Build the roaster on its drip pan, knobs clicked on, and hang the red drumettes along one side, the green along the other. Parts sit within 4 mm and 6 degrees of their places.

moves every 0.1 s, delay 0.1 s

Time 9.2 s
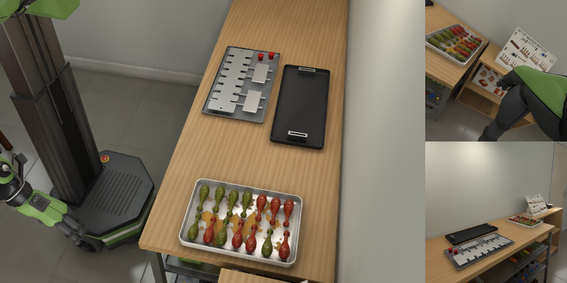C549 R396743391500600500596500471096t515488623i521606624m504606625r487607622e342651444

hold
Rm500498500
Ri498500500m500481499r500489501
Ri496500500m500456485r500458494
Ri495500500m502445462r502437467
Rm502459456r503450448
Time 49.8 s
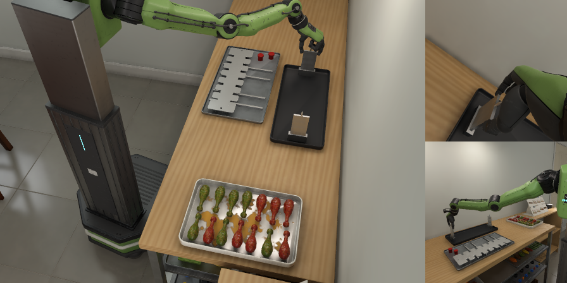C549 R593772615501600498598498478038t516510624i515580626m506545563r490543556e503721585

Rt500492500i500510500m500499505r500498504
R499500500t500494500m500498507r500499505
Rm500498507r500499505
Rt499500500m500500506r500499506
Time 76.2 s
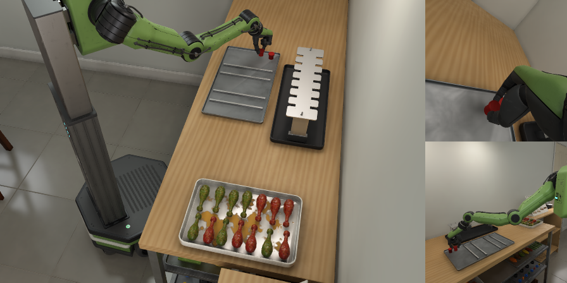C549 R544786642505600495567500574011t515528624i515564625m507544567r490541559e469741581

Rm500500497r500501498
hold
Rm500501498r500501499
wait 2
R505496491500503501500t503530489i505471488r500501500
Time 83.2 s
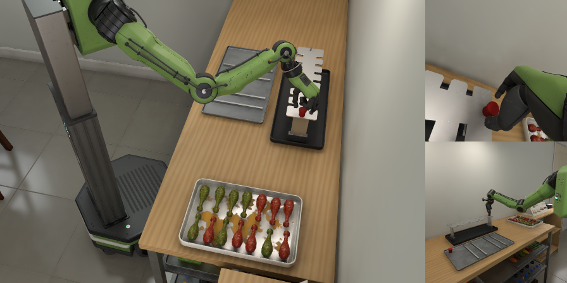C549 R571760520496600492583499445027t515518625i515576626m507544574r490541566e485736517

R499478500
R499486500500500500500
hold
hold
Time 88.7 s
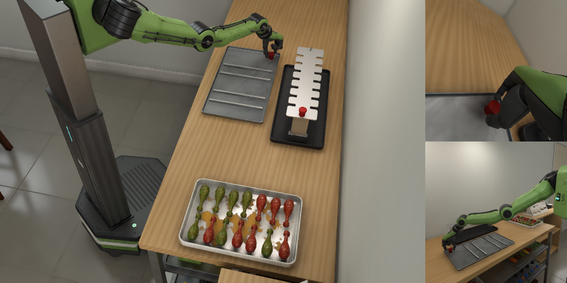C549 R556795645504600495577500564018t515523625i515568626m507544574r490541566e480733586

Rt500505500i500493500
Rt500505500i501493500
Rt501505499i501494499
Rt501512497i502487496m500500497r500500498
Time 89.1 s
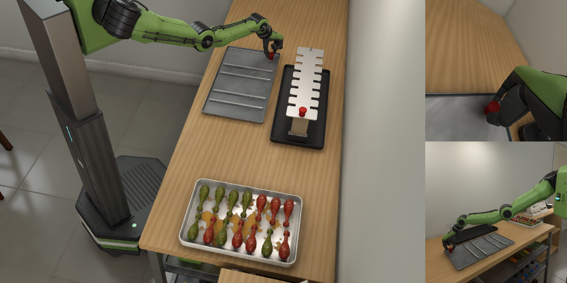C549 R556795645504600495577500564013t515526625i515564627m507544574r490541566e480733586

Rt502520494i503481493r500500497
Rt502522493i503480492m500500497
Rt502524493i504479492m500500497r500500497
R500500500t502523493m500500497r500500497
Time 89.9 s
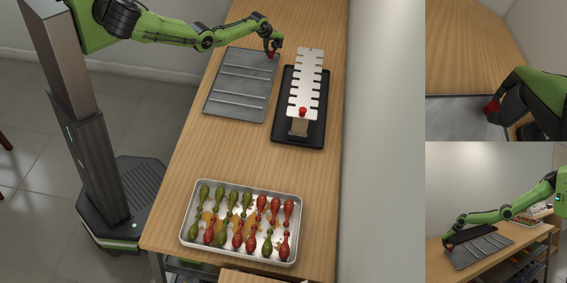C549 R557791645504600494577500564011t515527625i517563626m507544567r490541559e480734586

R499478500
R499486500m500500497r500501498
hold
R500499500
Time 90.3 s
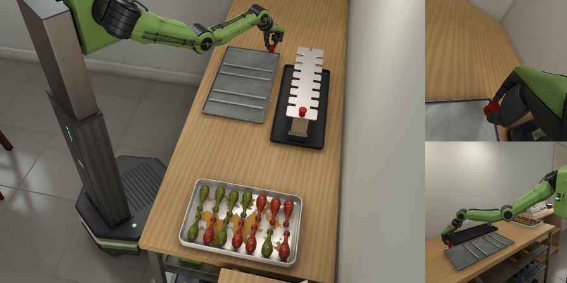C549 R556785645504600494577500563011t515527625i515563626m507544564r490542557e479735586

Rm500501499r500501499
R501498499t503526491i504475490
R506492495500502500500t504534487i506467485
R512482489500504500500t505535486i507466484
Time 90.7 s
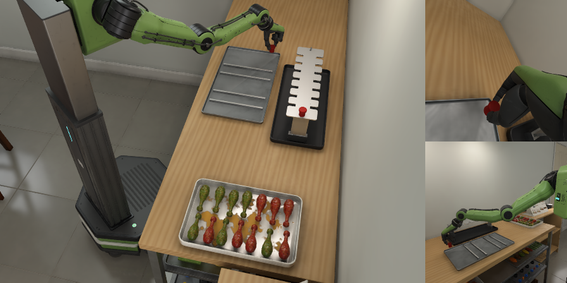C549 R557784644504600494578500563012t515528624i515563626m507545563r490543556e480735585

R520471480499505500500
R525462472498507499500t505535485
R528455467498508499500
R529453465498509500500
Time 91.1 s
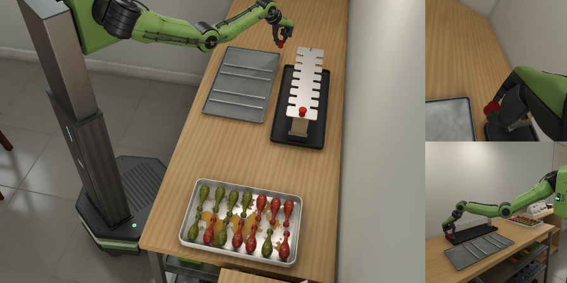C549 R567769633505600492584501555011t516528624i515563626m507545563r490543556e486730581

R530455461499510500500
R531461457499511500500
R533475450499512500500
R534488444500513500500
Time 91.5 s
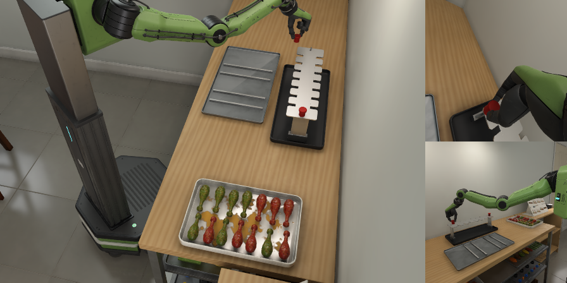C549 R579753618503599490590501543011t516528624i515563626m507545563r490543556e493721577

R532495440500514499500
R529494439501515499500
R524494441501515500500
R519495444501514500500
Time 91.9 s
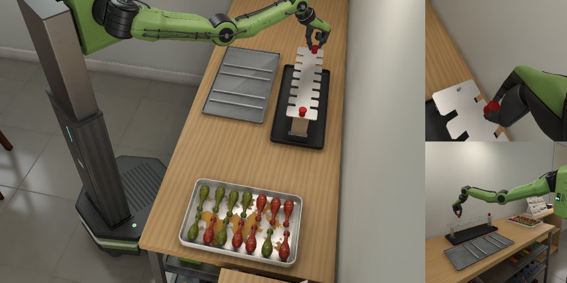C549 R594750589501600490598501519011t516528624i515563626m507545563r490543556e501711564

R514496456501511500500
R509497469501507500500
R504498484500504500500t503534486i507465483
hold
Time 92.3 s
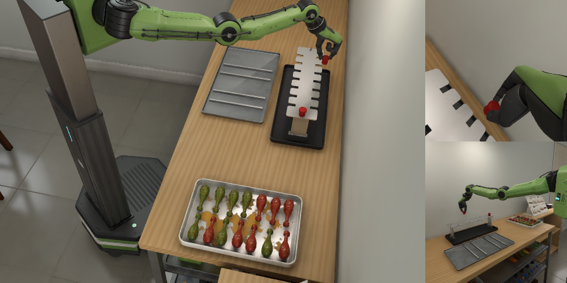C549 R598749575500600492600501508011t516528624i515563626m507545563r490543556e503707559

hold
hold
B500500501
B500500511
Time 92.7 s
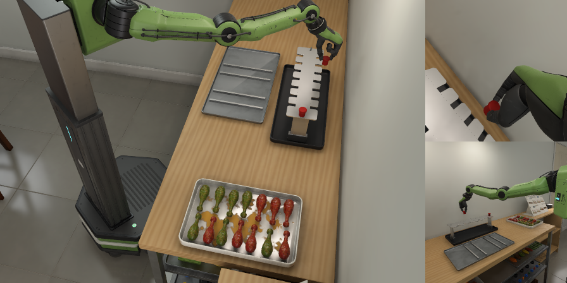C549 R598749575500600492600501508011t516528625i515563626m507545563r490543556e503707558

B500500528
R499500503 B500500546
B500500554
R499500503 B500500553
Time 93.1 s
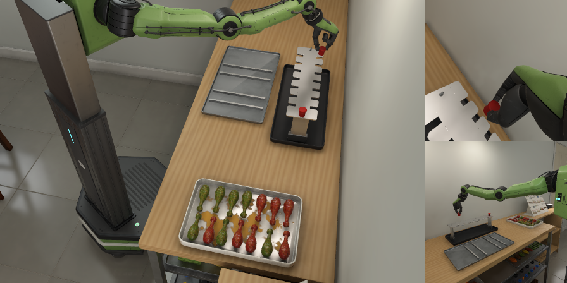C549 R596749596500600492599501517011t516528625i515563626m507545563r490543556e504707567

B500500541
B500500523
R501500497
R501500497
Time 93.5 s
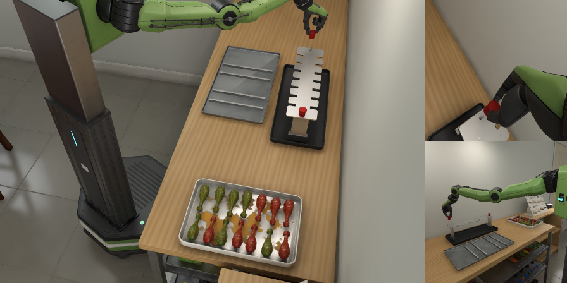C549 R592749618501600492596501527011t516528625i515563626m507545563r490543556e502708582

hold
hold
R500499501
hold
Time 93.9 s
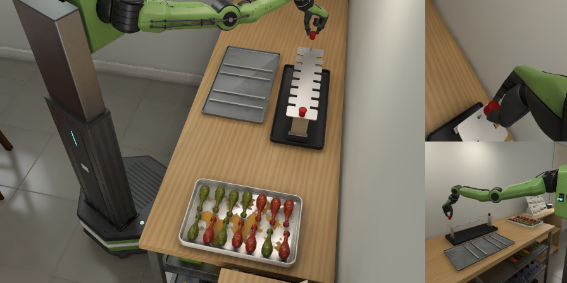C549 R592749617501600492596501527011t516528625i515563626m507545563r490543556e503708582

hold
R500501500
R500510500
R499517501
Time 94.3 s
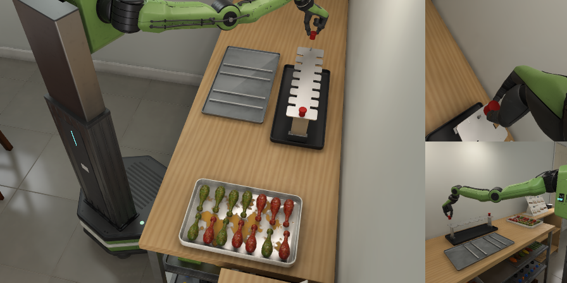C549 R592749617501600492596501527011t516528625i515563626m507545563r490543556e503708582

R499514501
R500505500
hold
hold
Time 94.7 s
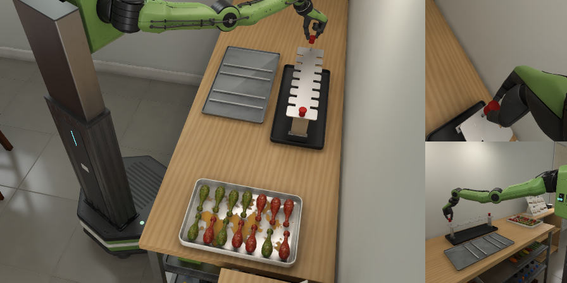C549 R592754617501600492596501527011t516528625i515563626m507545563r490543556e502709582

hold
R501505498500501500500
R501510495
R501512496500501499500
R500510498
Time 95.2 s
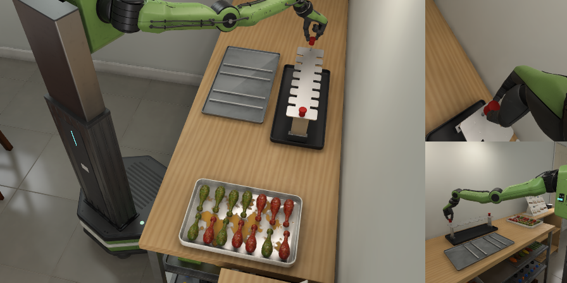C549 R592757616501600492597501526011t516528625i515563626m507545563r490543556e502710581

R500508499
R500507500
hold
hold
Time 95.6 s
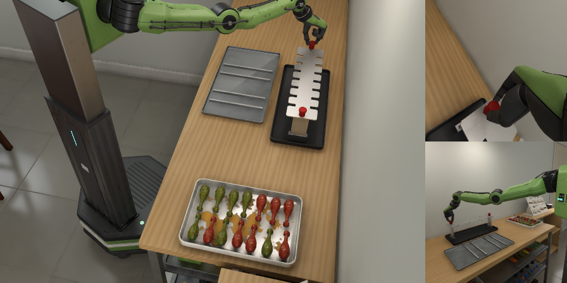C549 R593760615502600492597500525011t516528625i515563626m507545563r490543556e502711581

R499500500
hold
hold
hold
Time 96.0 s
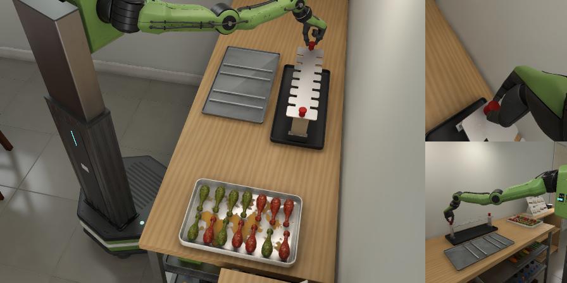C549 R592760615502600492597500525011t516528625i515563626m507545563r490543556e502711581

R500504500
R500507500
R500509500500499500500
R500509500
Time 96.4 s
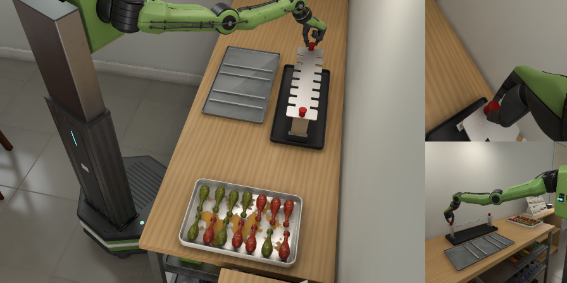C549 R593762615502600492597500525011t516528625i515563626m507545563r490543556e502711581

hold
hold
R500507500
Rt502534486
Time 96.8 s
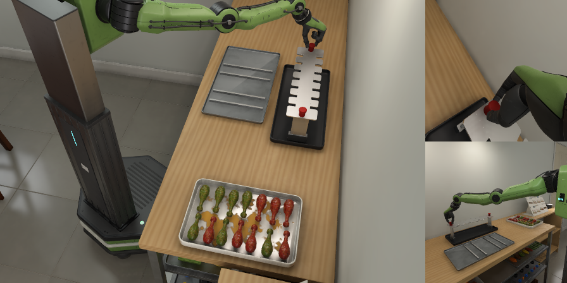C549 R593763616503600492597499526011t516528625i515563626m507545563r490543556e502710582

hold
hold
R501504500
R501501500500499501500t502526491i505473489
R501501500t500509498i501490498
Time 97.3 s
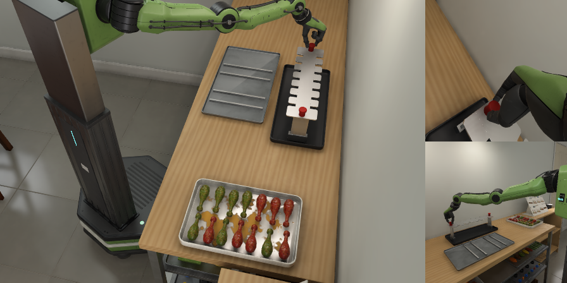C549 R593763616503600492596499526011t515528624i515563626m507545563r490543556e502710582

R501501500t500499500i500501500
Rt500498500i500502500
Rt500498500i500503500
Rt500497500i500504500
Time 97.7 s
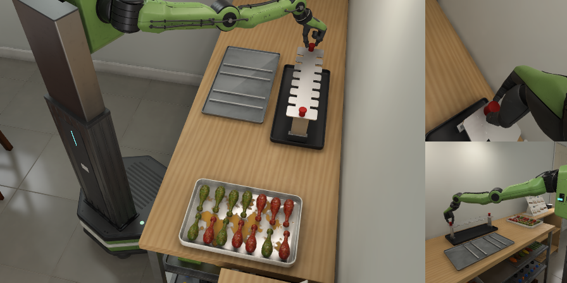C549 R593763616502600492596500527016t515525625i515565626m507545563r490543556e502709582

Rt500491499i500511499m500499505r500498504
Rt500491499i500509499m500498507r500497506
Rt500496500m499499508r500498508
Rm499500506
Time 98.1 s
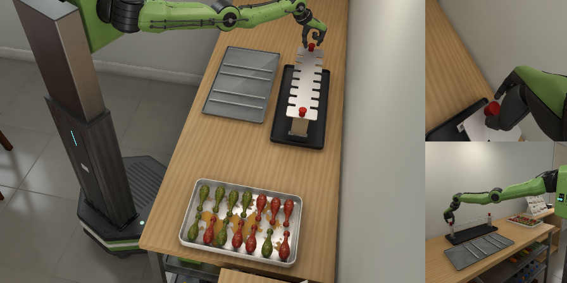C549 R593763616502600492596500527026t515517624i515574625m507544567r490541559e502709582

Rt500502500m500500504r500500504
hold
Rm500500501
Rr500500501
Rm500500501
R500498500
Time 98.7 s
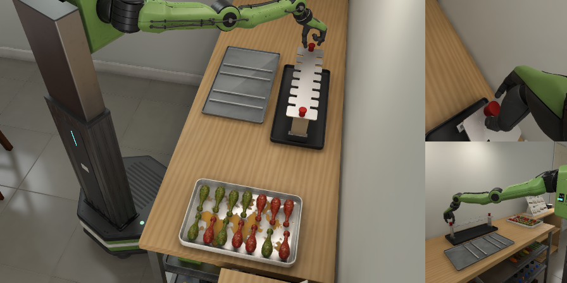C549 R593763616502600492596500527027t515518624i515576625m506543574r490540566e502709582

R500488500499500500500
R499477500499499500500t500504500i500496500
R494478504496495498500
R489484507493491495500t500504500i500496500
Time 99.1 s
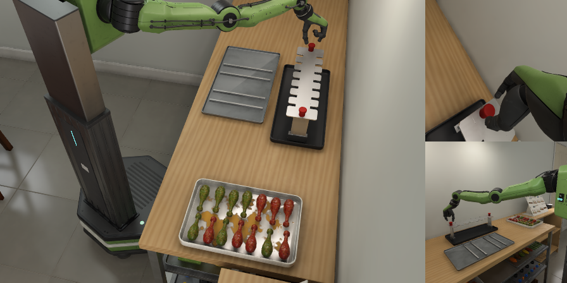C549 R593756616503599489596500530022t515521624i515573625m507543574r490540566e502711581

R485494508492490495500t500499500i500499500
R486500506494491496500t501508499i501492499m500500499r500500499
R491503504496495498500t500502500i500498500m500501500r500501500
Rt501509498i501492498m500500499r500500499
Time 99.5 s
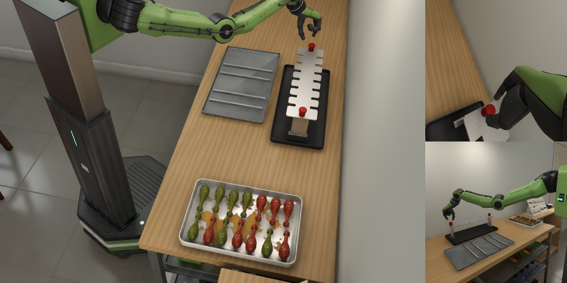C549 R587755618511598481591497541015t516526624i516568625m507543574r490540566e499721580

Rt501519494i502481494m500500497r500500497
R500499500500500500500t500503500i500497500m499500500r500499500
R500499500t499492502i499509502r500500501
Rm500500502r500500502
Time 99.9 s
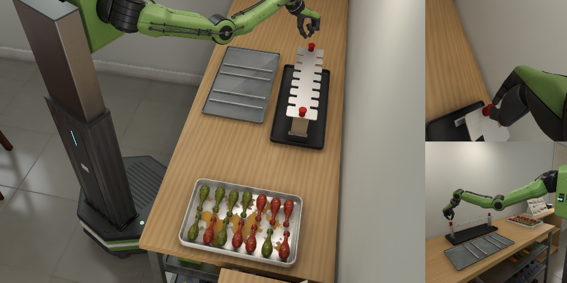C549 R587754618511598481591497541007t516531623i516562624m506543573r490540565e499721580

B500500496
Ri499502501 B500500488
B500500478
R501500498 B500500469
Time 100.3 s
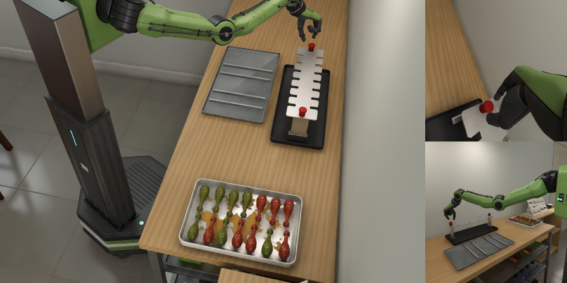C549 R589754612511598481592497538017t515524624i515570626m506543574r490540566e499721576

B500500462
R500500499 B500500455
B500500447
B500500440
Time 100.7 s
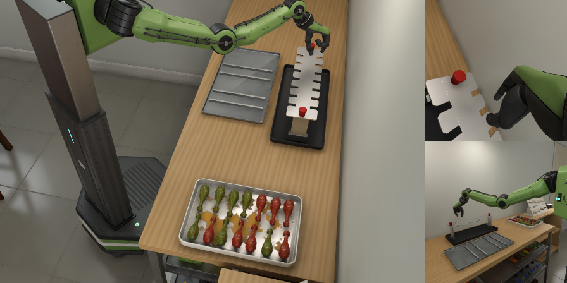C549 R593755584508597479597497526017t515524624i515570626m506543574r490540566e499721560

R500500499 B500500435
B500500430
R500499499 B500500425
B500500422
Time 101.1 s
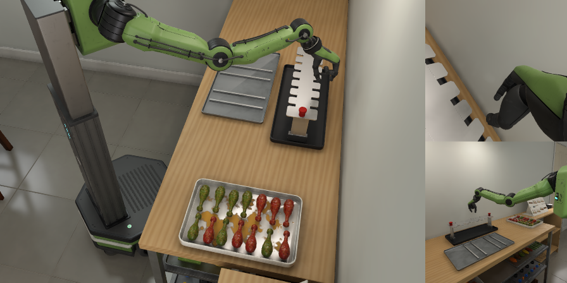C549 R592755539504597478600498505017t515524624i515570626m506543574r490540566e495721536

R499499500500500500500 B500500419
R499500500 B500500417
B500500417
B500500417
